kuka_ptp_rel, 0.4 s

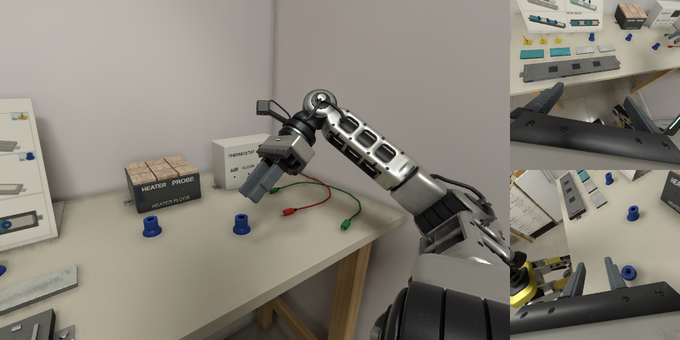R joints -12 80 44 99 -50 98 -38, 349 -379 111, 23 73 -65, 87 -45 -20, 36. L joints 22 105 40 134 -48 72 18, 275 192 226, 56 -47 -68, -66 -75 -3, 110. Torso joints 232. Base. Head -52 20. Camera 98 -73 296, 58 -74 -34, -78 -62 0

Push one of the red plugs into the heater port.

R: PTP_REL {A1 1.60, A2 -0.36, A3 -2.30, A4 -18.74, A5 -3.93, A6 9.46, A7 -23.14}
L: PTP_REL {A1 0.02, A2 -0.05, A3 -0.01, A4 0.01, A5 -0.02, A6 0.03, A7 0.01}
